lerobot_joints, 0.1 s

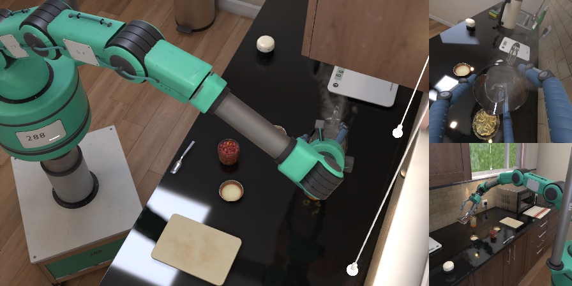R joints -39 59 11 45 50 85 2, 614 767 167, -63 48 -61, -13 71 69, 108. Torso joints 181. Camera 1338 202 1430, -54 18 -82, 35 94 -3
{"j1.pos": -39.1, "j2.pos": 58.8, "j3.pos": 10.7, "j4.pos": 44.7, "j5.pos": 50.4, "j6.pos": 85.5, "j7.pos": 1.6, "grip.pos": 84, "t1.pos": 181.4}

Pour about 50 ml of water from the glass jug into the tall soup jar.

{"j1.pos": -37.8, "j2.pos": 60.4, "j3.pos": 10.6, "j4.pos": 43.8, "j5.pos": 54.3, "j6.pos": 88.1, "j7.pos": -0.2, "grip.pos": 77, "t1.pos": 181.6}
